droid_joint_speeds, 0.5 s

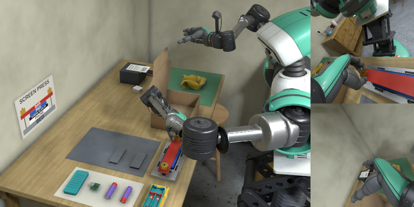R joints 141 51 -104 135 -134 115 -2, 504 -208 360, 95 3 -30, 4 -100 4, 96, tips 15 -12 123, 21 106 124, 4 106 125, -13 107 122, -28 104 102. L joints 104 39 -99 92 129 -83 -93, 439 84 56, 0 0 -100, 77 63 0, 18, tips 14 -31 123, 24 -64 125, 5 -63 124, -10 -43 56, -22 -42 51. Torso joints 191. Base. Camera 210 1113 826, 26 -82 -51, -95 -31 2

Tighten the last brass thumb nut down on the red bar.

[0.01, -0.01, 0.01, 0.00, 0.01, 0.01, -0.01, 0.00, 0.000, 0.000, 0.000, 0.000, 0.000, 0.000, 0.000, 0.000, 0.000, 0.000, 0.000, 0.000, 0.000, 0.000, 0.000, 0.01, -0.21, -0.01, -0.18, -0.02, -0.34, -0.45, 0.98, 0.002, -0.009, -0.008, -0.001, 0.007, -0.004, -0.001, 0.005, -0.004, 0.000, 0.000, 0.000, 0.000, 0.000, 0.000, -0.003, 0.000, 0.000, 0.000]
